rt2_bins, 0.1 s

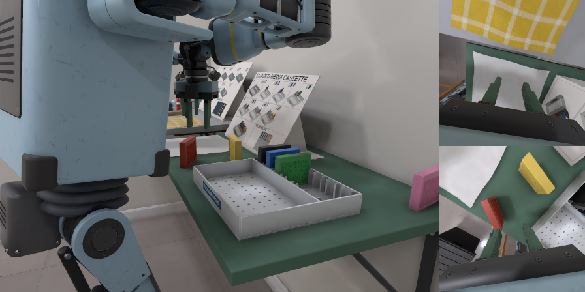R 287 22 136, 0 0 -100, 40 -91 0, 44. L 490 312 114, 0 -1 -100, 91 -42 0, 44. Base. Camera -276 -643 308, 67 69 -27, 71 -70 -1

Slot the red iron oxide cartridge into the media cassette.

0 126 138 124 127 128 135 152 128 128 128 128 128 128 154 128 128 128
